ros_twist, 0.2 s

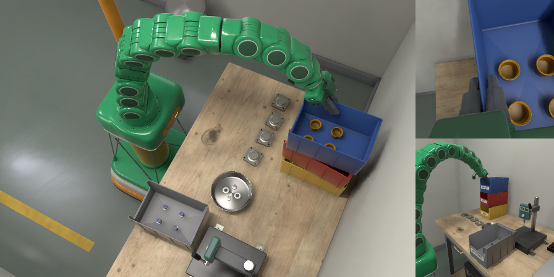R 777 133 1238, 65 -1 -76, 3 -100 3, 10. Camera 786 -539 2417, -24 32 -91, 89 46 -8

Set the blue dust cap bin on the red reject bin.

twist: {linear: {x: 0.000, y: 0.000, z: 0.000}, angular: {x: 0.00, y: 0.00, z: 0.00}}
gripper: {position: 0.031}
